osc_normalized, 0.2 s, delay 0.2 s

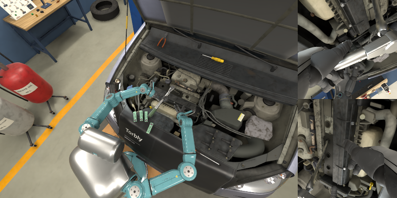R 696 -36 1024, 40 92 1, 18 -7 -98, 0, tips 64 96 80, 24 81 105, 5 84 111. L 682 0 1064, 36 -88 32, -5 32 95, 0, tips 65 -95 79, 22 -41 59, 5 -42 54. Base. Camera 247 -279 2006, 30 37 -88, 70 -71 -7

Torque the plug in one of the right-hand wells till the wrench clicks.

[0.000, 0.000, 0.000, 0.000, 0.000, 0.000, 1.00, 0.000, 0.000, 0.000, 0.000, 0.000, 0.000, 0.000, 0.000, 0.000, 0.054, -0.001, 0.017, 0.012, -0.009, 0.000, 1.00, 0.000, 0.000, 0.000, 0.000, 0.000, 0.000, 0.000, 0.000, 0.000, 0.000, 0.000, 0.000]
